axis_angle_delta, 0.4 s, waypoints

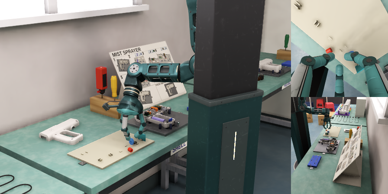R 202 181 66, 0 -1 -100, 58 -82 1, 26, tips 0 -22 153, 18 11 152, -18 11 152. Base. Camera -1048 878 674, 81 -50 -30, -52 -85 0

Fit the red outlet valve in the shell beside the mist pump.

position: -1.6 1.9 -0.2; rotation: 0.61 -0.27 0.74 1.4; gripper: 2.6; thumb: 0.0 0.0 0.0; index: 0.0 0.0 0.0; middle: 0.1 0.0 0.0
base: 0.0 0.0 0.0
